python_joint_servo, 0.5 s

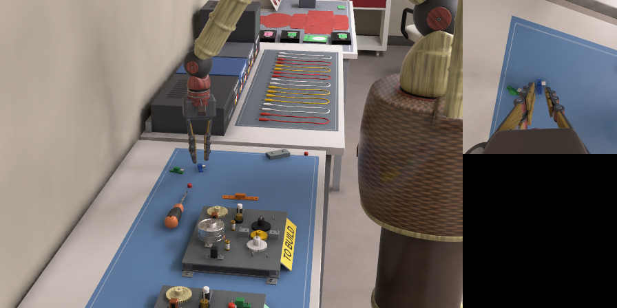R joints 0 45 37 67 0 31 59, 670 -2 50, 0 0 -100, -86 -50 0, 24. Torso joints 433. Base. Camera -23 1661 847, 31 -86 -41, -94 -34 0
arm.servo_j([0.006, 0.784, 0.640, 1.175, 0.004, 0.539, 1.035])
arm.gripper.move(0.024)
torso.move(0.433)
base.move(0.000, 0.000, 0.000)

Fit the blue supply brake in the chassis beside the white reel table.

arm.servo_j([0.003, 0.811, 0.642, 1.159, 0.004, 0.527, 1.038])
